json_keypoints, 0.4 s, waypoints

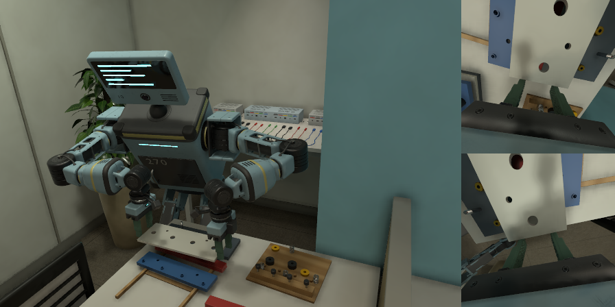R 424 39 831, -1 -3 -100, 99 -16 0, 50. L 475 355 831, 0 4 -100, -99 16 0, 50. Base. Camera 1349 655 1547, -88 -27 -38, -27 96 -5
{"right": {"points": [425.1, 43.6, 951.3, 389.8, 44.9, 831.5, 458.7, 33.9, 831.4]}, "left": {"points": [474.7, 350.2, 951.2, 440.4, 360.2, 831.3, 509.8, 349.2, 831.1]}, "base": [0.0, 0.0, 0.000]}

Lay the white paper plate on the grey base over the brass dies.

{"right": {"points": [380.6, 54.5, 954.8, 345.5, 60.5, 835.1, 414.2, 49.0, 834.6]}, "left": {"points": [428.0, 349.3, 952.3, 393.1, 356.4, 832.4, 462.5, 344.9, 832.2]}, "base": [-0.1, 0.1, 0.000]}
